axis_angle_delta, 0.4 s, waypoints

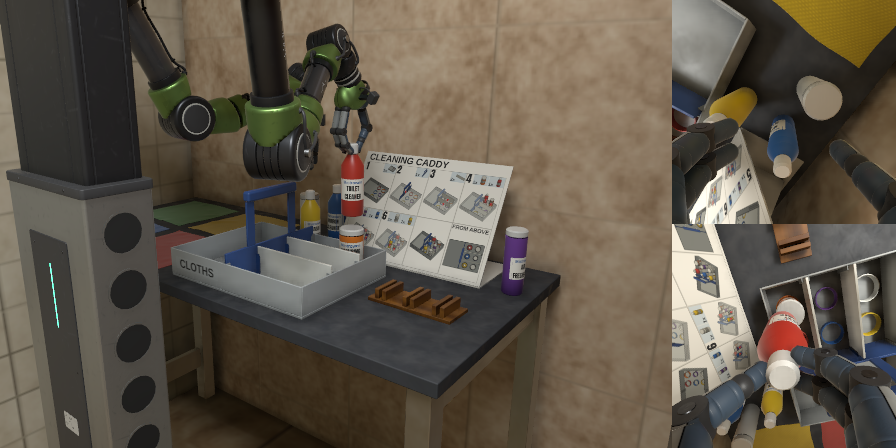R 487 -101 314, 0 -1 -100, -99 15 0, 15, tips 0 -19 145, 12 14 146, -12 12 146. L 638 158 235, 0 -1 -100, 89 46 0, 76, tips 0 47 145, 12 -46 146, -12 -46 146. Base. Camera -562 -895 489, 75 60 -26, 63 -78 0

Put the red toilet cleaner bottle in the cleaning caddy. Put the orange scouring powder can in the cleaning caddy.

right position: -1.7 7.8 -1.0; rotation: 0.04 -0.01 1.00 8.0; gripper: 0.0; thumb: 0.0 2.0 -0.8; index: 0.0 -2.0 -1.0; middle: 0.0 -1.6 -0.8
left position: 1.2 2.3 -0.2; rotation: 0.05 -0.04 1.00 2.3; gripper: 7.7; thumb: 0.0 0.0 0.0; index: 0.0 0.0 0.0; middle: 0.0 0.0 0.0
base: 0.0 0.0 0.0
